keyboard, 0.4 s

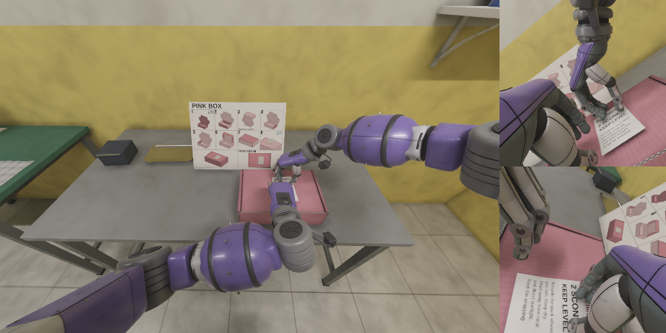R 134 477 407, 3 100 -7, -91 6 40, 28, tips 15 27 125, 21 67 125, 3 71 127, -13 68 122. L 95 445 302, -1 89 46, 2 46 -89, 23, tips 15 -28 125, 21 -66 125, 4 -65 125, -13 -65 122. Base. Head 0 45. Camera 581, 0 71 71, 100 0 0

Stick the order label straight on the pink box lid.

R> r1 s23 z4 middle 0 -3 0 L> a70 r28 s2 k1 e1 z27 thumb 0 13 0 index 0 -14 0 middle 0 -14 0 ring 0 -14 0
